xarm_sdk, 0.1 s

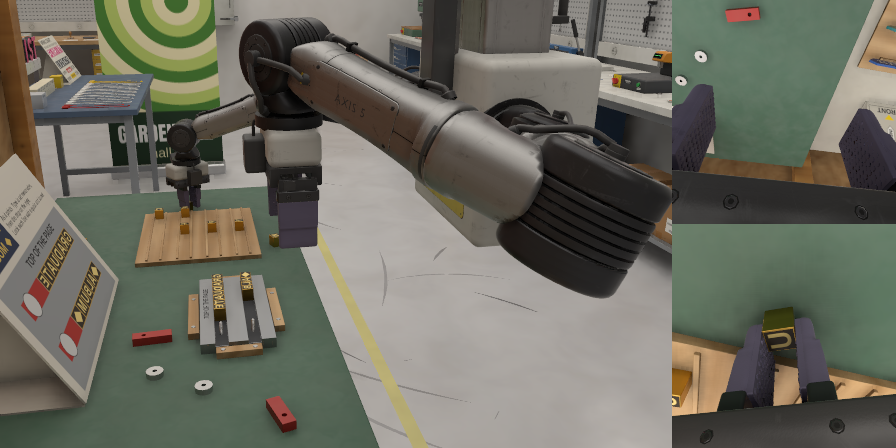R 519 -655 25, 0 0 -100, -88 -48 0, 19. L 380 330 310, 0 0 -100, 0 100 0, 94. Base. Camera 464 1016 551, -18 -92 -34, -98 19 0
right.set_servo_cartesian([518.5, -655.4, 24.8, 180.0, 0.1, -61.1])
right.set_gripper_position(174)
left.set_servo_cartesian([379.9, 330.4, 310.1, -180.0, 0.0, -180.0])
left.set_gripper_position(850)
base.move(0.0, 0.0, 0.0)

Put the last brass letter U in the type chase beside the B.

right.set_servo_cartesian([518.5, -655.4, 28.8, 180.0, 0.1, -61.1])
right.set_gripper_position(92)
left.set_servo_cartesian([380.1, 330.4, 310.2, -180.0, 0.0, -180.0])
